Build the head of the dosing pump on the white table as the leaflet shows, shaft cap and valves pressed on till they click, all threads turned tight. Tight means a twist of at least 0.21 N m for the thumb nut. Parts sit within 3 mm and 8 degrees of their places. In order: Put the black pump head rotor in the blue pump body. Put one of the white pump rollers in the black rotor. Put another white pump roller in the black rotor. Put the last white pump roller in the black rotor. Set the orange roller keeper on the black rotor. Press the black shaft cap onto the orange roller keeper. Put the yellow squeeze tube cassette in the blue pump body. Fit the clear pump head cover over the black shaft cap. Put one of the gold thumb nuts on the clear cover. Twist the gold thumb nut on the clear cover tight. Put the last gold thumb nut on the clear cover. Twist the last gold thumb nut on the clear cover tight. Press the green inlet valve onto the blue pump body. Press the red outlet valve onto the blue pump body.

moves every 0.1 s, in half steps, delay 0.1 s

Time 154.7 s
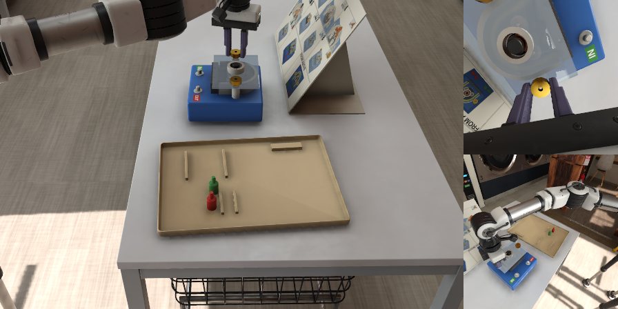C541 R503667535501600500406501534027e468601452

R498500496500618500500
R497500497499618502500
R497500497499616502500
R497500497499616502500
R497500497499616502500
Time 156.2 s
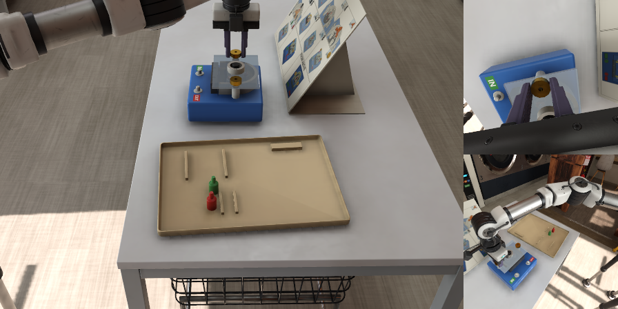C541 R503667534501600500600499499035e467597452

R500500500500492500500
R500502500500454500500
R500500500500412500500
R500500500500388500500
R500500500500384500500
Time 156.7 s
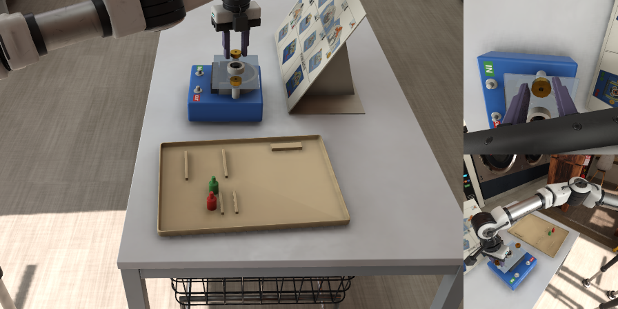C541 R503667534501600500592499539035e467597452

R500500500500384500500
R500500500500384500500
R502500501500382500500
R500500500500382500500
R500500500502384501500
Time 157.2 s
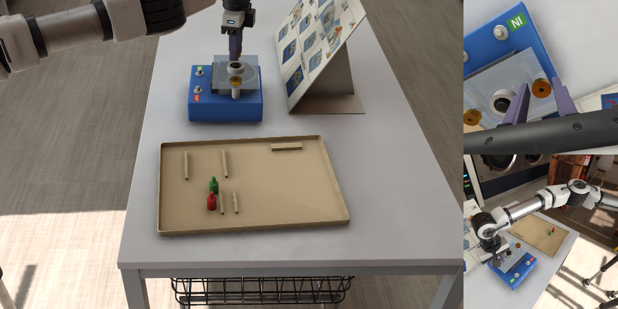C541 R503668534501600500512500599035e467599452

R500500500500384500500
R501500498500384500500
R500500500500384500500
R500500500502384501500
R500500500500384500500
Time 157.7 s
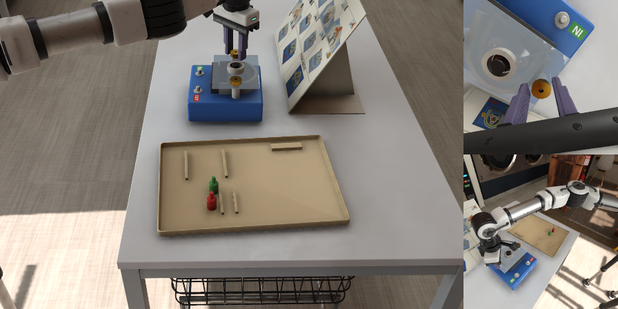C541 R503668534501600500421501561035e468601451

R500500500500384500500
R500500500500382500500
R500500500502382501500
R500500500500384500500
R500500500500384500500
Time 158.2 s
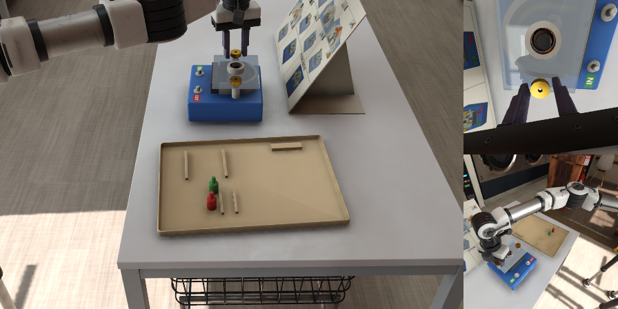C541 R503667534501600500408501462035e468602451

R500500500500390500500
R500500500500428500500
R500500500500470500500
hold
hold
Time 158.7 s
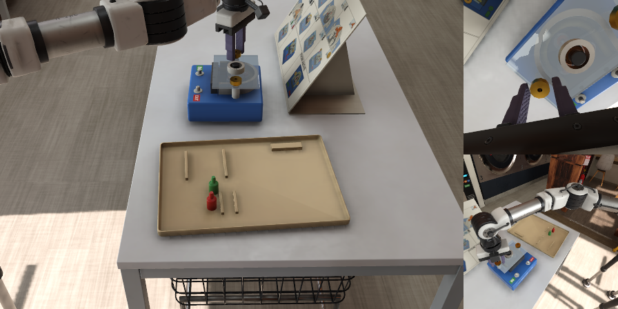C541 R503668534501600500449500414035e468603451

R500500500500500500466
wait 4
R498500499
hold
hold
R498500499499546502500
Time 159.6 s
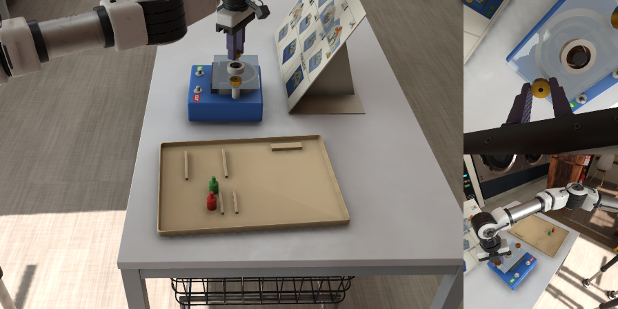C541 R503668535501600500449501414027e468603451

R498500499499592502500
R498500499499616502500
R498500499499616502500
R498500499499616502500
R498500499500616500500
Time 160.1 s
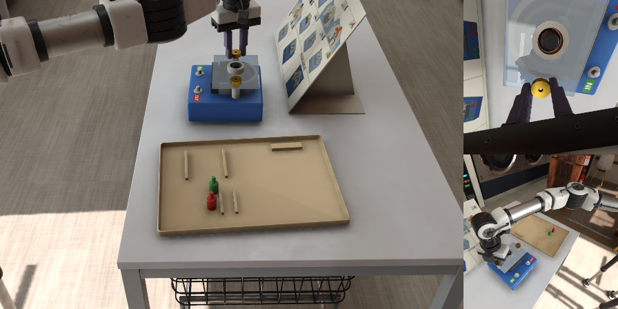C541 R503668535501600500405501470027e468602451

R498500499500618500500
R498500499500618500500
R498500499500616500500
R498500499500616500500
R498500499500616500500e499486502
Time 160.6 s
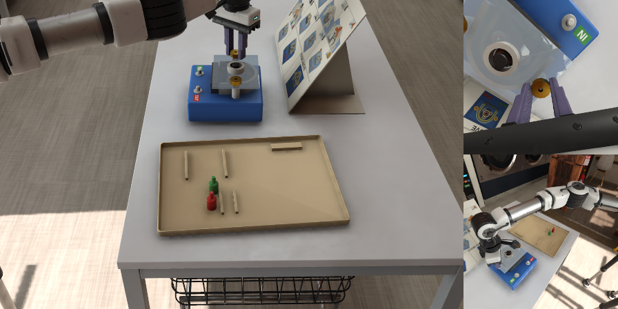C541 R503668535501600500426501567027e468601451

R498500499500616500500
R498500499500618500500
R498500499500618500500
R498500499500616500500
R498500499500614500500
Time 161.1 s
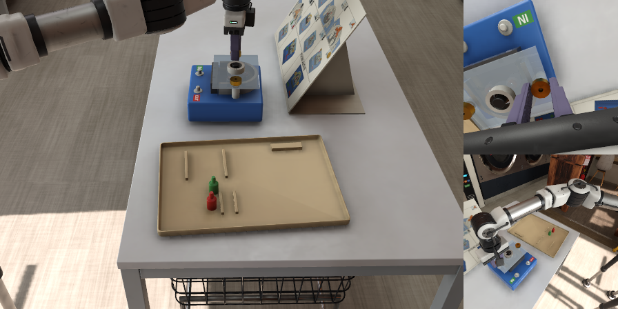C541 R503668535501600500521500598027e467599452

R498500499500608500500
R500500497500594500500
R500500497499558502500
hold
hold
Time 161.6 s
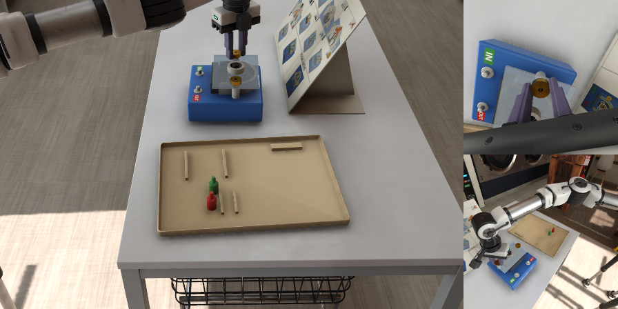C541 R503668534501600500586499551025e467597452

hold
R498500499500526500500
R498500499500548500500
R498500499500540500500
hold
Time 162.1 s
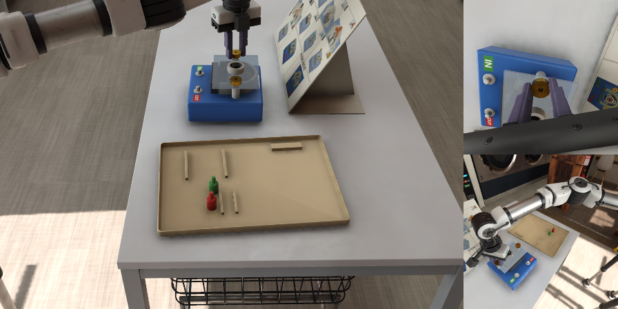C541 R503668534501600500593499536025e467597452

R498500499499506502500
hold
hold
R498500499499504502510
hold
hold
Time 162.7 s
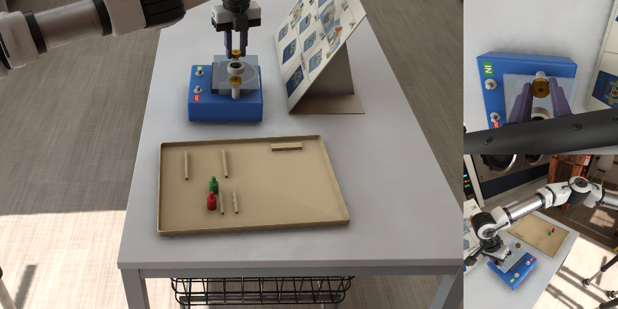C541 R503668534501600500595499530025e467597452

hold
hold
hold
R500480497
R499460489
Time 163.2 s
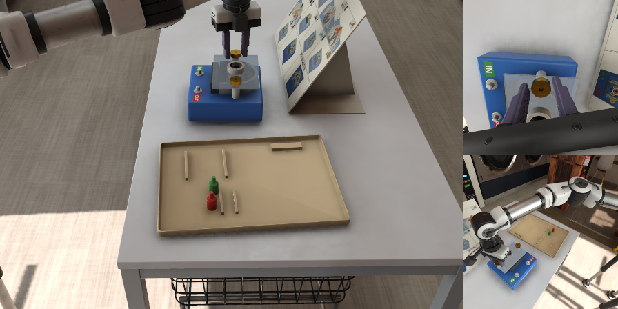C541 R503668534500600500596500529035e467597453

R495456455
R490468420500500500490
R489486396
R487500392
R485512391
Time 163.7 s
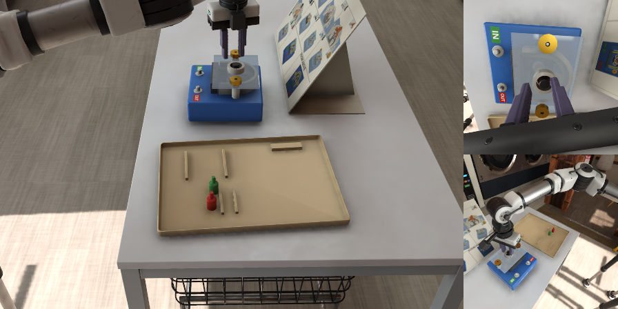C541 R501660517501600500596499528025e472588436

R485514391
R485514388502498501500
R487514389
R487516389
R485516391
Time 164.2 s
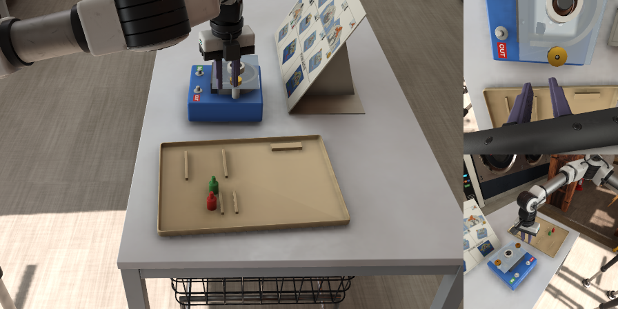C541 R498664489501600501596499529025e473582408

R487514392
R487514392
R487516392
R487516392
R487518392
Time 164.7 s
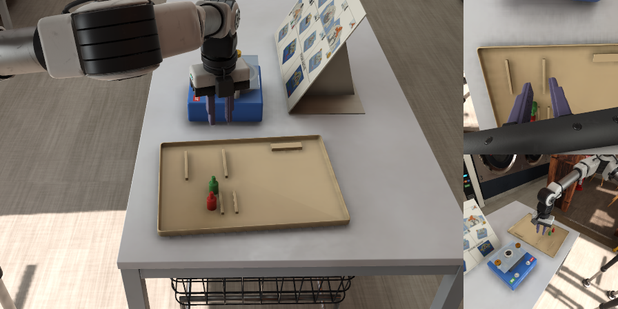C541 R494668461501600500596499529025e466579383

R486522393
R487532407
R490540423e468520444
R495540452e484524466
R496530476
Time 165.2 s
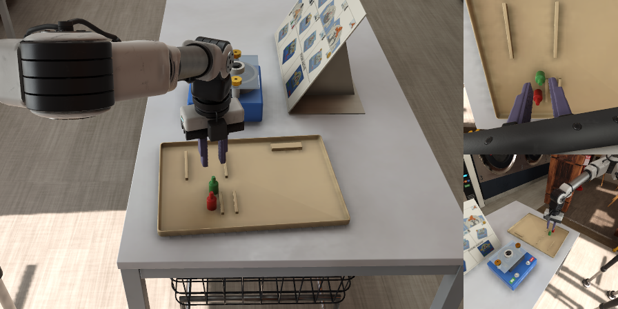C541 R491676437500600500596500529025e456580364

R498516493
hold
hold
R502500501
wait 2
R502516501
